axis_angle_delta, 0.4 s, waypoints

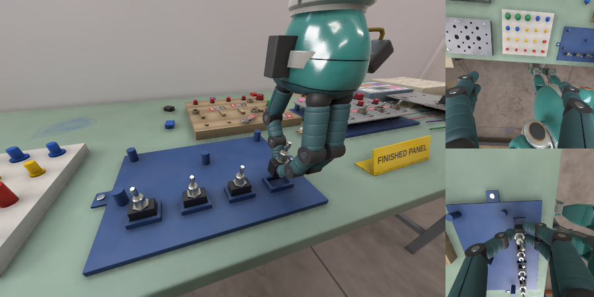R 328 -158 54, 1 0 -100, -100 1 -1, 11, tips 0 -15 145, 12 13 146, -12 13 146. L 306 315 391, 0 0 -100, 0 -100 0, 126, tips 0 75 145, 12 -74 147, -12 -74 147. Base. Head -18 33. Camera 192 -27 180, 80 -26 -55, -30 -95 0

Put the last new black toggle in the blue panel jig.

right position: 0.0 0.0 -0.4; rotation: -0.12 0.73 0.67 0.7; gripper: 0.0; thumb: 0.0 1.0 -0.4; index: 0.0 -0.8 -0.3; middle: 0.0 -0.8 -0.3
left position: 0.0 0.0 0.0
base: 0.0 0.0 0.0
head: 0.0 -0.1
